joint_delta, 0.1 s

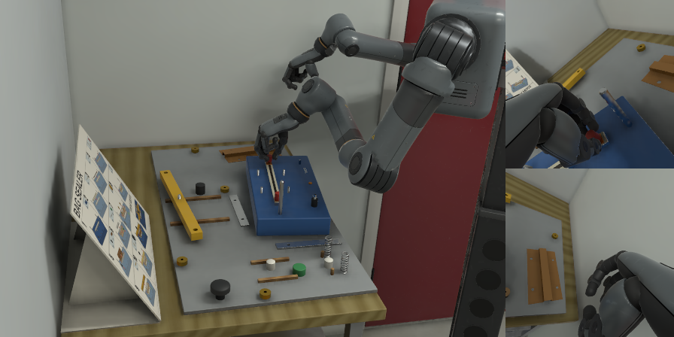R joints 2 51 -19 132 25 -77 44, 499 -252 208, 0 0 -100, 100 0 0, 4, tips 17 32 108, 25 61 109, 6 44 75, -13 40 66. L joints 18 13 -56 100 -17 -93 85, 499 9 100, 5 -3 -100, -91 -42 -4, 8, tips 16 -35 123, 25 -60 124, 6 -59 124, -14 -43 56. Torso joints 815. Base. Camera 7 1547 840, 30 -85 -44, -94 -35 3

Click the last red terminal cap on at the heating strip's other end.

R500500500500500500500501t500500500i500500500m500500500r500501500 L499500499496499504502502t500501500i500499500m500499500r500500500 B500500500
